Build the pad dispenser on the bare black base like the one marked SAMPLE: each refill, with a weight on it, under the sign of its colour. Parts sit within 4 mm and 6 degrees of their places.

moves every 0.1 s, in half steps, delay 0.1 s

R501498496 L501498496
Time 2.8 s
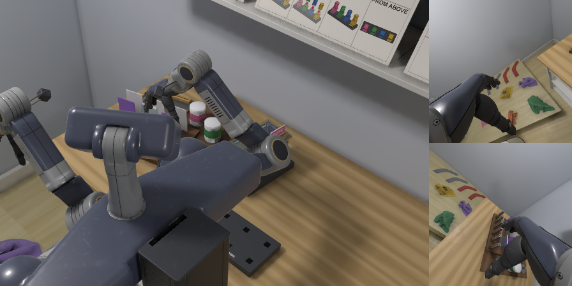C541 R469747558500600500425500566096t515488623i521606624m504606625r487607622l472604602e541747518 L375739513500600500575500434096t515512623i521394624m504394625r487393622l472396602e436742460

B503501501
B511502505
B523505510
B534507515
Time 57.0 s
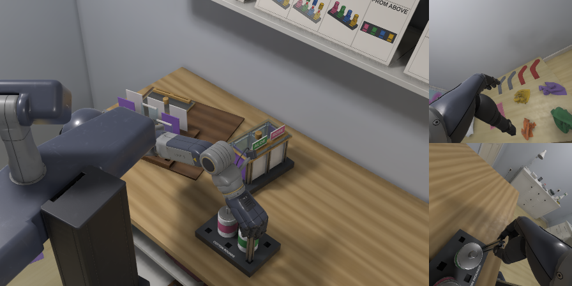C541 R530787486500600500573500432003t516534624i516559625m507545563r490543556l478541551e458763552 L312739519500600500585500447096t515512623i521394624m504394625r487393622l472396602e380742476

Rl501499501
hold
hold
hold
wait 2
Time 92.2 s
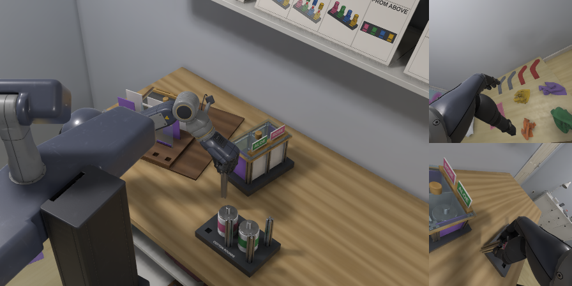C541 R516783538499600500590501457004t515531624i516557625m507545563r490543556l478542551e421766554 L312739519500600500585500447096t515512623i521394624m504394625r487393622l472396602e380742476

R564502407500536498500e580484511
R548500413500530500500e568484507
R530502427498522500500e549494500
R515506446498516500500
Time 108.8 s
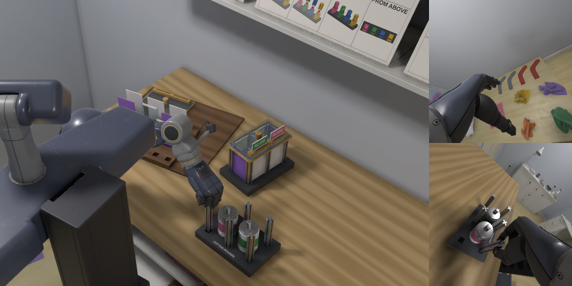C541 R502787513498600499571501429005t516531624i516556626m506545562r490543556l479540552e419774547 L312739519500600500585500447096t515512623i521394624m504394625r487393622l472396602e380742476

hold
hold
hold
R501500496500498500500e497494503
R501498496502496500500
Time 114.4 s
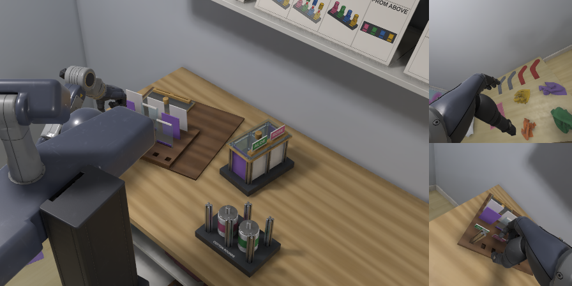C541 R421785611500600499554501584023t515520625i515573625m506543574r490540566l479539559e384771525 L312739519500600500585500447096t515512623i521394624m504394625r487393622l472396602e380742476

R481502526502490500500
R488504514502496500500
R495502505
hold
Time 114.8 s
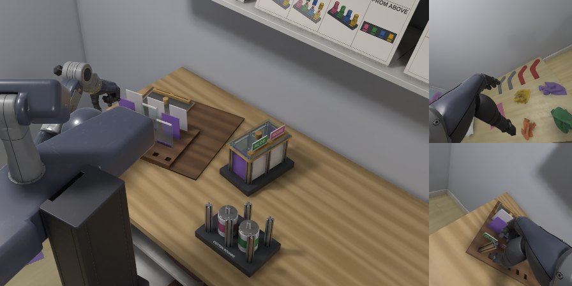C541 R415786618500600500547500588023t515520625i515573625m506543574r490540566l479539559e384769528 L312739519500600500585500447096t515512623i521394624m504394625r487393622l472396602e380742476

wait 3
R501498496
hold
R501496496
hold
hold
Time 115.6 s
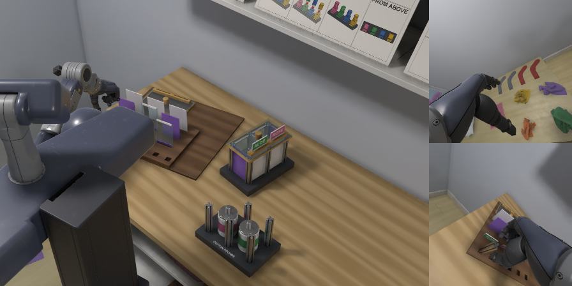C541 R415786618500600500547500588023t515520625i515573625m506543574r490540566l479539559e384769527 L312739519500600500585500447096t515512623i521394624m504394625r487393622l472396602e380742476

hold
R501510496t500506500i500496501e497500497
R503522497500502500500
R500528498t500506500i500495500
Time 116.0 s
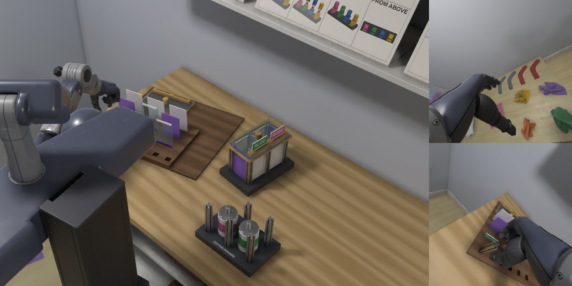C541 R415787618500600500547500588019t515523625i515572626m506543574r490540566l479539559e383769527 L312739519500600500585500447096t515512623i521394624m504394625r487393622l472396602e380742476

R500528498t500505500i500493500
R501520496t500505500i500493500
R501510496t500505500i500494500
Rt500505500i501493500
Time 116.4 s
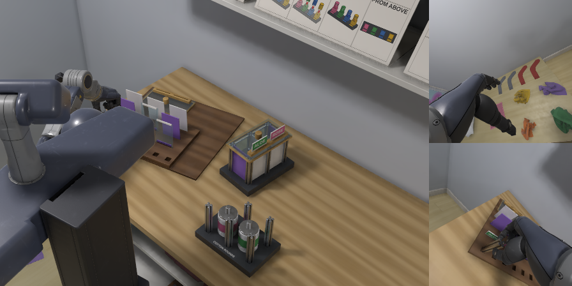C541 R415793618500600500548500588009t515530625i515564626m507543574r490540566l479539559e385772525 L312739519500600500585500447096t515512623i521394624m504394625r487393622l472396602e380742476

Rt500505500i501493500
Rt500505500i501493500
Rt500504498i500495498
Rt500509496i501491496m500500498r500500498l500500499
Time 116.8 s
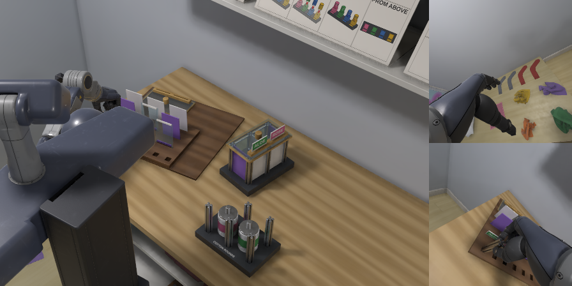C541 R415793618500600500548500588004t515532625i516560627m507543574r490540566l479539559e385772525 L312739519500600500585500447096t515512623i521394624m504394625r487393622l472396602e380742476

Rt501514495i502487495m500500497r500500497l501500497
Ri502487495m500500497
Rm500500497r500500497
R500494498m500500497r500500497l500500498
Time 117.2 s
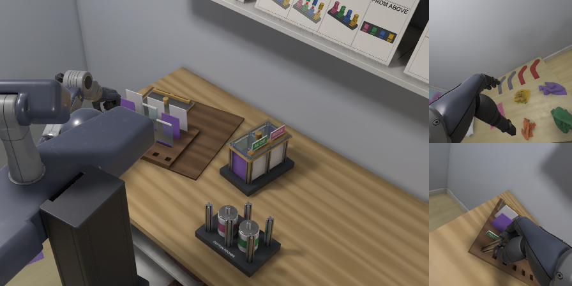C541 R415793618500600500548500588003t515533624i516559625m507544571r490540563l479540557e385772525 L312739519500600500585500447096t515512623i521394624m504394625r487393622l472396602e380742476

R502480499m500500497l500500498
R503460497m500500497r500500497l500500498
R506436491i502488496m500500497l500501498
R512418484500502500500m500500497r500501497l500501498
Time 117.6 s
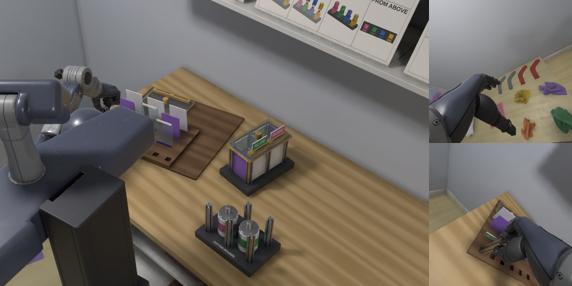C541 R415788618500600500548500588003t515533624i516559625m507544568r491540560l479540554e384770526 L312739519500600500585500447096t515512623i521394624m504394625r487393622l472396602e380742476

R533424467
R554440447500504500500m500500497l500501498e494484509
R574468428500504500500r499501498e500500498
R585490416500506500500
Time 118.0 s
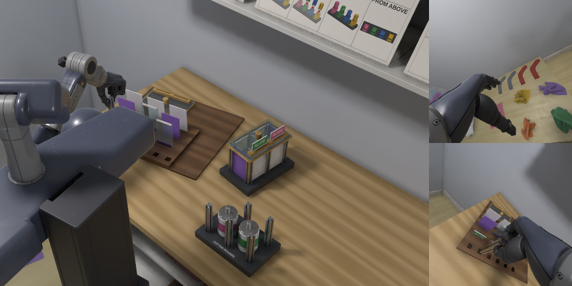C541 R422774611500600500550500587003t515533624i516559626m507544565r491541558l479541552e382765530 L312739519500600500585500447096t515512623i521394624m504394625r487393622l472396602e380742476

R589506413500506500500m500501499r499501499
R591512415500506500500
R591516415498508500500
R591518415498508500500t502513496r500502499e525520508
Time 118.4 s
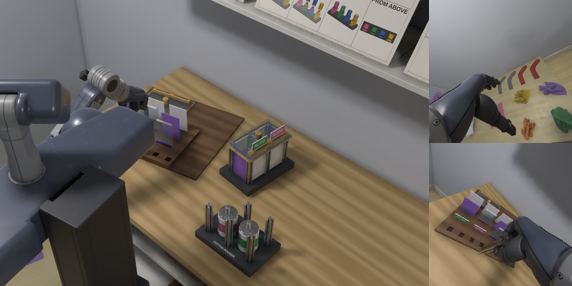C541 R444775591500600501554499584003t515533624i516559626m507545563r490542556l478541551e386770528 L312739519500600500585500447096t515512623i521394624m504394625r487393622l472396602e380742476

R591518415500508500500e530516513
R591518415500508500500e538516520
R591518415500508500500e547512528
R593516416500508500500
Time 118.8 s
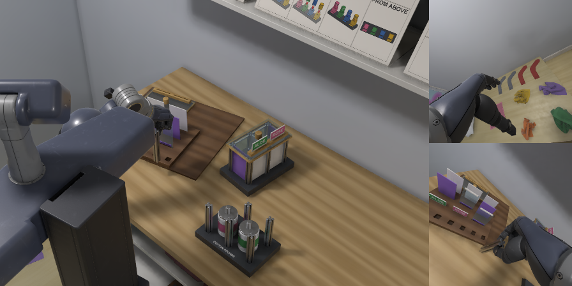C541 R464779573500600500559500581003t515533624i516559626m507545563r490543556l478541551e393774531 L312739519500600500585500447096t515512623i521394624m504394625r487393622l472396602e380742476

R593514416498508500500
R591512415498508500500
R591510415500508500500
R593508414500506500500
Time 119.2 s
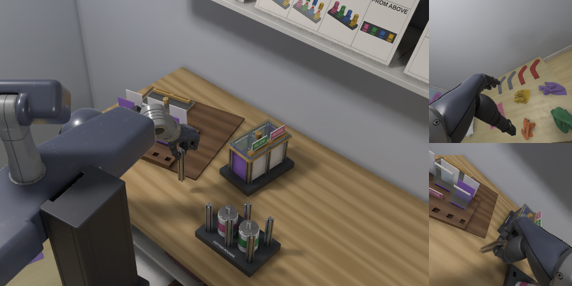C541 R484783556500600500563500577003t515533624i516559626m507545563r490543556l478541551e407776541 L312739519500600500585500447096t515512623i521394624m504394625r487393622l472396602e380742476

R593506414500506500500e617488537
R591502415500506500500e619484525
R586498420500506500500e617486510
R576498426500506498500e605488499
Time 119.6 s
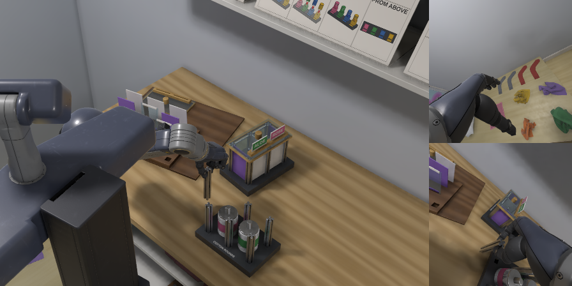C541 R504784538499600500567501575003t515533624i516559625m507545563r490543556l478541551e433774549 L312739519500600500585500447096t515512623i521394624m504394625r487393622l472396602e380742476

R558500442500504498500e578490494
R541504459
R522510477
R507516489500502500500
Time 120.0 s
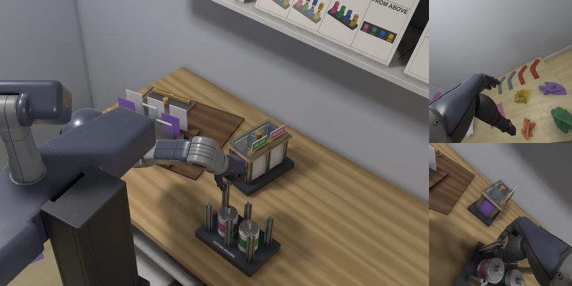C541 R515785527500600500568500573003t515533624i516559625m507545563r490543556l478541551e451772548 L312739518500600500585500447096t515512623i521394624m504394625r487393622l472396602e380742476

hold
R500502498
hold
hold
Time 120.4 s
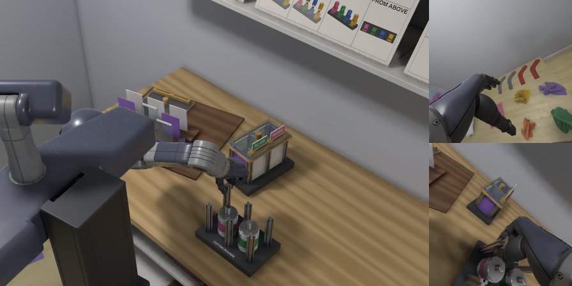C541 R515786527500600500569500573003t515533624i516559625m507545563r490543556l478541551e451772547 L312739519500600500585500447096t515512623i521394624m504394625r487393622l472396602e380742476

hold
hold
hold
R499500498
hold
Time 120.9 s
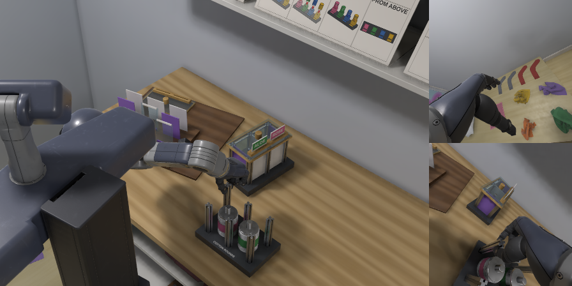C541 R515786527500600500569500573003t515533624i516559625m507545563r490543556l478541551e451773547 L312739519500600500585500447096t515512623i521394624m504394625r487393622l472396602e380742476

hold
hold
Rl501499501
hold
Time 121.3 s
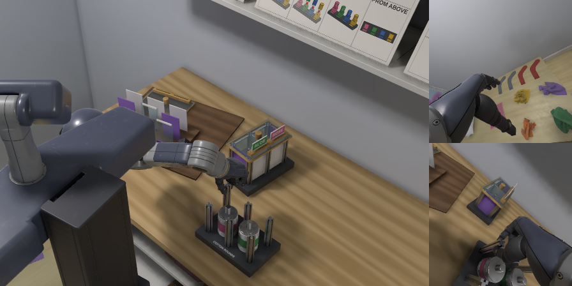C541 R515787527500600500569500573003t515533624i516559625m507545563r490543556l478541551e450773547 L312739519500600500585500447096t515512623i521394624m504394625r487393622l472396602e380742476

hold
Rl501499501
hold
Rl501499501
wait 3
R502502499
R502506499
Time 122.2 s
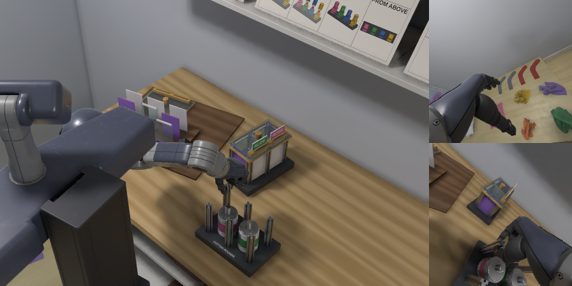C541 R515787527500600500569500573003t515533624i516559625m507545563r490543556l479539552e450773547 L312739519500600500585500447096t515512623i521394624m504394625r487393622l472396602e380742476

R501510496
R501510496
R500508498
R500508498
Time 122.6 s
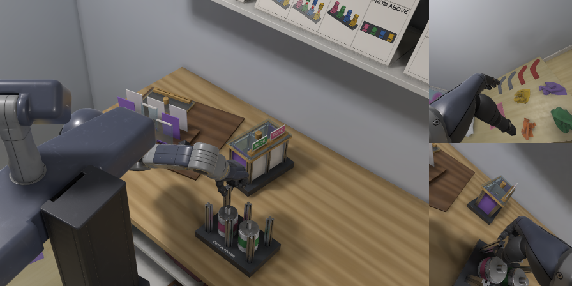C541 R515789527500600500569500573003t515533624i516559625m507545563r490543556l479539552e449774546 L312739519500600500585500447096t515512623i521394624m504394625r487393622l472396602e380742476

R500508498
R501508496
R501508496
R500508498
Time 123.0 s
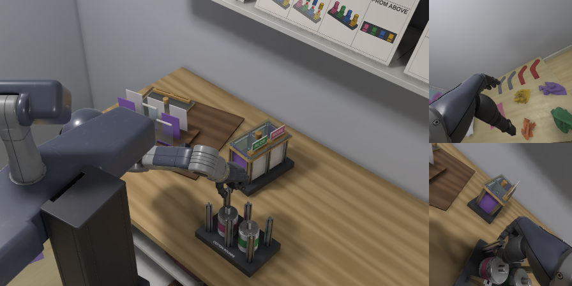C541 R515791527500600500569500573003t515533624i516559625m507545563r490543556l479539552e448774546 L312739519500600500585500447096t515512623i521394624m504394625r487393622l472396602e380742476

R500506498
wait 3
R500500498t501507498i501494498l500500501
R500502498t500499500i500499500l500500501
Rt500498500i500501500l501500500
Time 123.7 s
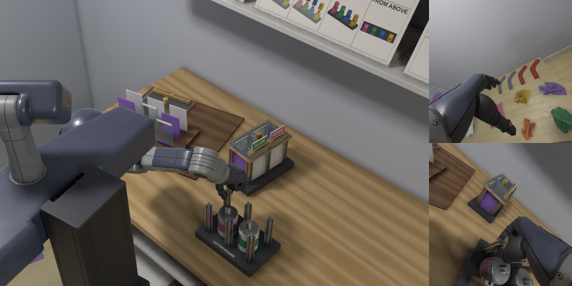C541 R515792527500600500569500573004t515533624i516559626m507545563r490543556l479539552e447775546 L312739519500600500585500447096t515512623i521394624m504394625r487393622l472396602e380742476

R501498496t500497500i500503500l501500500
R501484496t500497500i499504500
R500468498t500496500i499506500m500500502r500499502l500500502
R497454503t500498500m500497504r500496504l500500503
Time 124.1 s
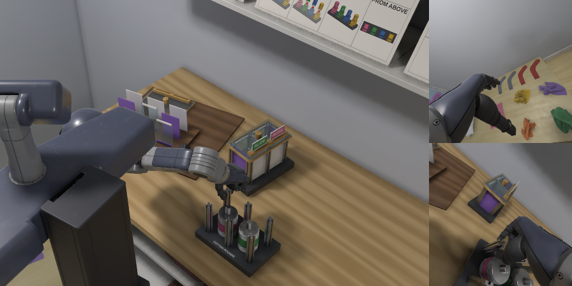C541 R515791527500600500569500573008t515530624i516562626m507545563r490543556l479539553e448775546 L312739519500600500585500447096t515512623i521394624m504394625r487393622l472396602e380742476

R492448515500498500500i500502500m500500505r500499505l500499503
R480454540500496500500m500500504r500499503l501499503e484478523
R465466568500494500500m500500503r500501504e448484526
R454482587502494500500m499501504l501500502
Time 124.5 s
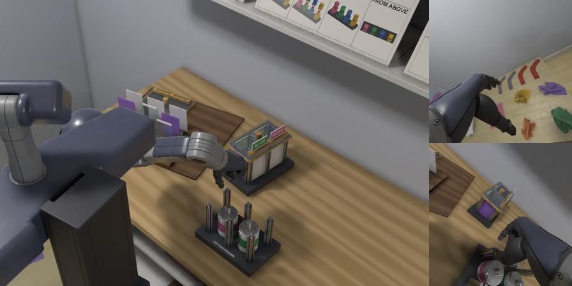C541 R513781532500600500568500573012t515528624i515566626m507544568r490541561l479539556e449771549 L312739518500600500585500447096t515512623i521394624m504394625r487393622l472396602e380742476

R449496597502492500500m499501504r500501503
R449506599500492500500r500500502l500500501
R451512599502490499500m500500502l500500501
R451516599502490499500r500499501
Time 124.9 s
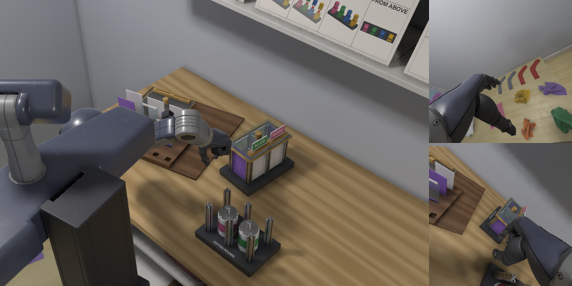C541 R502780552500600500564500577012t515528624i515566626m506544572r490542564l479538558e431772550 L312739519500600500585500447096t515512623i521394624m504394625r487393622l472396602e380742476

R449516599502490500500m500500501r500499501l500501501e426506482
R449516599502490500500m500499501e436500482
R451514597502490499500r500499501e449500483
R449512597502490499500
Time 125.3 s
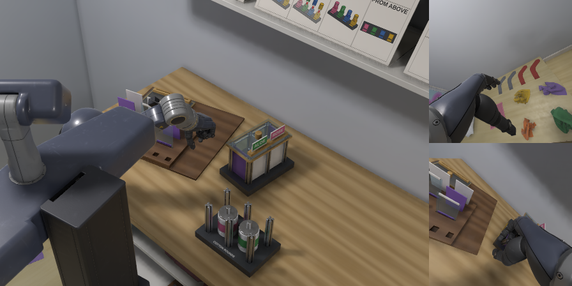C541 R491784575500600501558499582012t515528624i515566626m506544573r490541565l479539559e415773546 L312739519500600500585500447096t515512623i521394624m504394625r487393622l472396602e380742476

R449510599502492499500m500500501
R451506599502492500500
R452506595502492500500
R456504586502492499500
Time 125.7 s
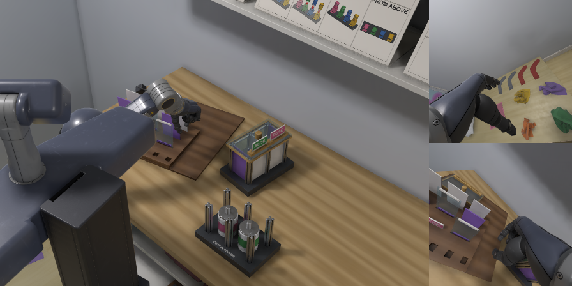C541 R480786597501600502552498585012t515528624i515566626m506543574r490540566l479539559e408772544 L312739519500600500585500447096t515512623i521394624m504394625r487393622l472396602e380742476

R461502575502494499500e487482509
R472502557502496500500
R480506540
R488510522
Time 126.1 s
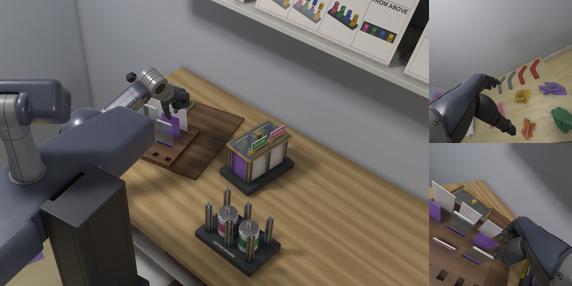C541 R472787613501600502548498588012t515528624i515566626m506543574r490540566l479539559e405769546 L312739519500600500585500447096t515512623i521394624m504394625r487393622l472396602e380742476

R493510511
R497506503500498498500
hold
R501498496
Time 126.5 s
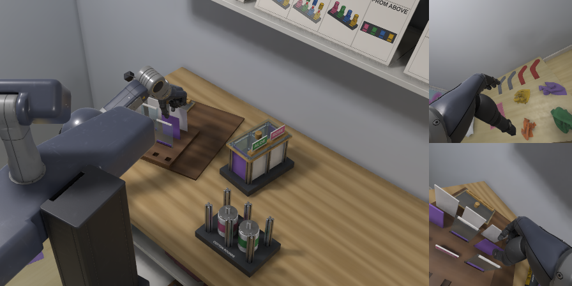C541 R469790618501600502548497588012t515528624i515566626m506543574r490540566l479539559e405769546 L312739519500600500585500447096t515512623i521394624m504394625r487393622l472396602e380742476

hold
hold
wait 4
R501506496t500505500i501494500
R501516496
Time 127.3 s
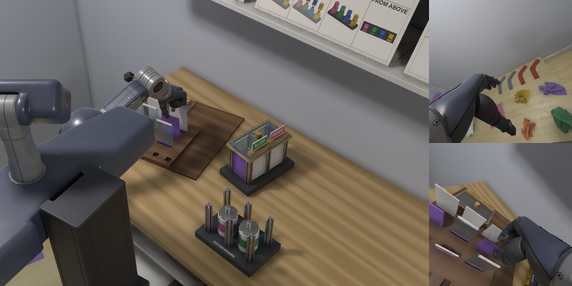C541 R469790618502600502547497588012t515528624i515566626m506543574r490540566l479539559e405769546 L312739519500600500585500447096t515512623i521394624m504394625r487393622l472396602e380742476

R501524496i501493500
R500526498t500504500i500493500
R500518498t500504500i500494500
Rt500504500i501493499
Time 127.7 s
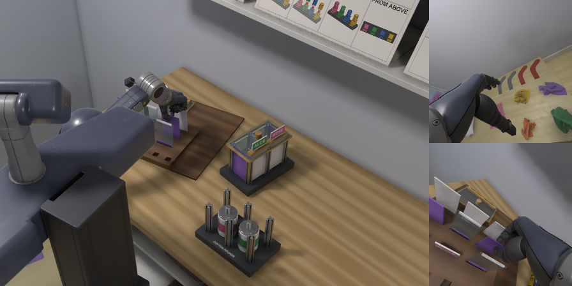C541 R469795617502600502547497588002t515534624i516557626m506543574r490540566l479539559e405771544 L312739519500600500585500447096t515512623i521394624m504394625r487393622l472396602e380742476

R500500498t500504500i501494499
Rt500504500
Rt500501500i500499500
Rt500505498i500495498m500500499r500500499l500500499
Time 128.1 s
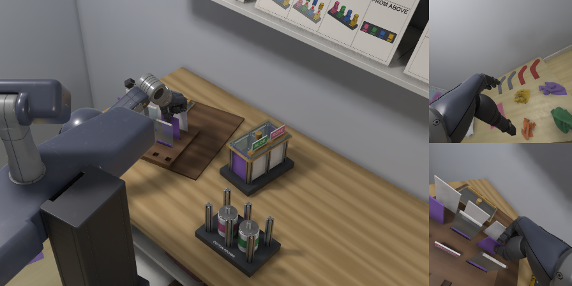C541 R469796618502600502547497588000t515537625i517552626m506543574r490540566l479539559e405772543 L312739519500600500585500447096t515512623i521394624m504394625r487393622l472396602e380742476

Rt501509496i502490496m500500497r500500497l500500497
Rt501510496l501500497
Rt501510497i502490497m500500497r500500497
Rm500500497r500500497l501501498
R501494496i501490496m500500497l501501498
